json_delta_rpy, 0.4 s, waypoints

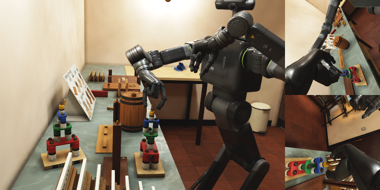R 498 155 271, 25 26 -93, -58 81 7, 43, tips 15 18 124, 23 76 126, 6 76 125, -10 40 66, -22 39 60. L 358 242 421, 34 -11 -93, 3 99 -11, 35, tips 15 -22 124, 24 -72 126, 6 -72 125, -10 -40 66, -21 -39 60. Base. Camera 948 1042 602, -40 -87 -28, -91 40 5

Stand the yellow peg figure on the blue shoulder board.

{"right": {"position": {"x": -29.7, "y": -59.2, "z": 47.8}, "grip": 0.45, "thumb": {"thumb_x": 0.1, "thumb_y": 0.0, "thumb_z": 0.0}, "index": {"index_x": 0.0, "index_y": 0.1, "index_z": 0.0}, "middle": {"middle_x": -0.1, "middle_y": 0.4, "middle_z": -0.1}, "little": {"little_x": 0.3, "little_y": 0.0, "little_z": 0.1}}, "left": {"position": {"x": -0.1, "y": -1.1, "z": 0.3}, "rotation": {"roll": 0.1, "pitch": 0.0, "yaw": 0.0}, "thumb": {"thumb_x": -0.1, "thumb_y": 0.0, "thumb_z": 0.0}, "index": {"index_x": 0.0, "index_y": -0.1, "index_z": 0.0}, "middle": {"middle_x": 0.0, "middle_y": -0.1, "middle_z": 0.0}, "ring": {"ring_x": -0.1, "ring_y": -0.2, "ring_z": -0.7}, "little": {"little_x": 0.1, "little_y": -0.7, "little_z": -0.9}}, "base": {"forward": 0.0, "left": 0.1, "turn_left": 0.0}}
